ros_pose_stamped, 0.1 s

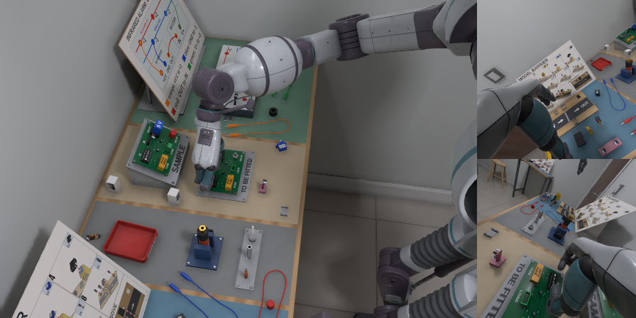R 628 -56 34, 0 -1 -100, 4 100 -1, 22, tips 24 29 133, 25 88 135, 9 54 93. L 434 517 258, 0 0 -100, -100 0 0, 119, tips 21 13 152, 30 -130 154, 6 -130 154. Base. Camera 365 715 1091, 15 -62 -77, -97 -23 0
right_pose: {position: {x: 0.6280, y: -0.0563, z: 0.0342}, orientation: {x: 0.018, y: 1.000, z: -0.006, w: 0.000}}
right_gripper: {position: 0.0216}
right_thumb: {thumb_x: 0.0244, thumb_y: 0.0289, thumb_z: 0.1333}
right_index: {index_x: 0.0251, index_y: 0.0876, index_z: 0.1353}
right_middle: {middle_x: 0.0089, middle_y: 0.0542, middle_z: 0.0925}
left_pose: {position: {x: 0.4342, y: 0.5168, z: 0.2578}, orientation: {x: 0.707, y: -0.707, z: 0.000, w: 0.000}}
left_gripper: {position: 0.1190}
left_thumb: {thumb_x: 0.0214, thumb_y: 0.0135, thumb_z: 0.1519}
left_index: {index_x: 0.0299, index_y: -0.1296, index_z: 0.1536}
left_middle: {middle_x: 0.0057, middle_y: -0.1301, middle_z: 0.1545}
base: {forward: 0.0000, left: 0.0000, turn_left: 0.000}

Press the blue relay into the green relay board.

right_pose: {position: {x: 0.6280, y: -0.0564, z: 0.0512}, orientation: {x: 0.018, y: 1.000, z: -0.006, w: -0.001}}
right_gripper: {position: 0.0214}
right_thumb: {thumb_x: 0.0245, thumb_y: 0.0283, thumb_z: 0.1334}
right_index: {index_x: 0.0251, index_y: 0.0874, index_z: 0.1353}
right_middle: {middle_x: 0.0089, middle_y: 0.0542, middle_z: 0.0928}
left_pose: {position: {x: 0.4341, y: 0.5168, z: 0.2576}, orientation: {x: 0.707, y: -0.707, z: 0.000, w: 0.000}}
base: {forward: 0.0000, left: 0.0001, turn_left: 0.000}
